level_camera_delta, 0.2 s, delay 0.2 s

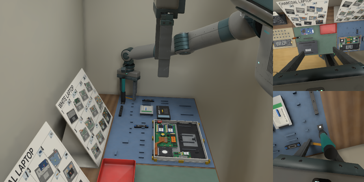R -27 721 1619, 0 100 0, -89 0 45, 69. L 68 223 715, 0 100 0, 0 0 100, 128. Base. Camera 736, 1 39 92, 100 -3 0

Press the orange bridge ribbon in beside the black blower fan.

R504477494500500500494 L500500500500500500500 B500500500
